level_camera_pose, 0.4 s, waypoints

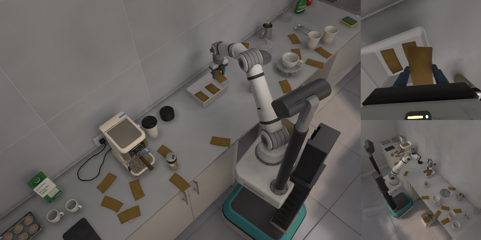R 101 1403 1398, 0 100 0, 89 0 46, 58. Base. Camera 1534, -8 80 60, 99 11 0
R525851600500600500589500546058 B500500500

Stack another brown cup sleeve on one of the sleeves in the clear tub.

R516871597500600499576501565048
